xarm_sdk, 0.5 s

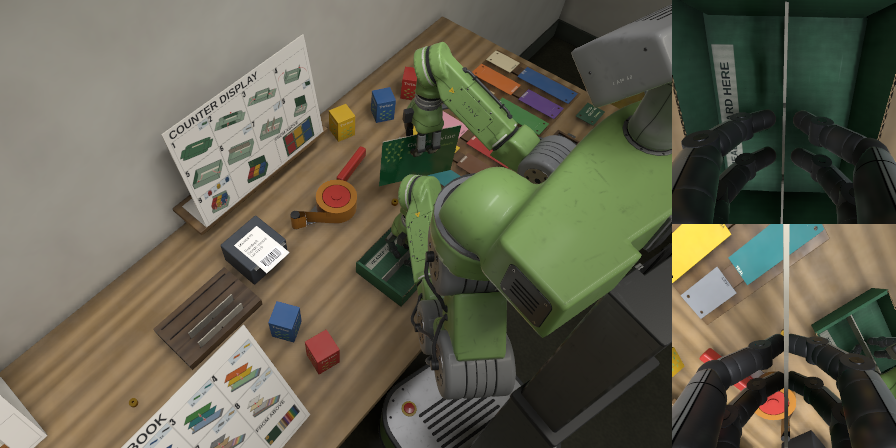R 499 -80 216, 0 0 -100, -96 29 0, 0, tips 18 -4 146, 18 7 145, -18 6 146, -18 -5 146. L 352 49 41, 2 0 -100, -97 -26 -2, 14, tips 18 15 146, 18 -15 146, -18 -14 146, -18 14 146. Base. Camera -158 577 1272, 46 -29 -84, -55 -84 -1
right.set_servo_cartesian([499.2, -79.9, 216.2, -179.9, 0.1, -106.6])
right.set_gripper_position(0)
right.move_thumb(18.4, -4.3, 146.1)
right.move_index(18.4, 7.1, 145.4)
right.move_middle(-18.4, 6.5, 145.9)
right.move_ring(-18.4, -5.2, 145.7)
left.set_servo_cartesian([351.9, 48.6, 41.5, -179.0, -0.1, -74.9])
left.set_gripper_position(93)
left.move_thumb(18.4, 14.9, 146.2)
left.move_index(18.4, -14.9, 146.5)
left.move_middle(-18.4, -14.4, 146.4)
left.move_ring(-18.4, 14.4, 146.1)
base.move(0.0, 0.0, 0.0)

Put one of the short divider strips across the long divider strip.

right.set_servo_cartesian([499.3, -79.9, 216.2, -179.9, 0.0, -106.6])
right.move_thumb(18.4, 17.6, 132.9)
right.move_index(18.4, -23.7, 124.6)
right.move_middle(-18.4, -22.5, 127.9)
right.move_ring(-18.4, 22.0, 129.5)
left.set_servo_cartesian([369.7, 81.7, 104.6, -179.0, -0.1, -74.9])
left.set_gripper_position(95)
left.move_thumb(18.4, 14.8, 146.1)
left.move_index(18.4, -15.8, 146.5)
left.move_middle(-18.4, -14.6, 146.3)
left.move_ring(-18.4, 14.5, 146.1)
base.move(0.0, -0.1, 0.0)
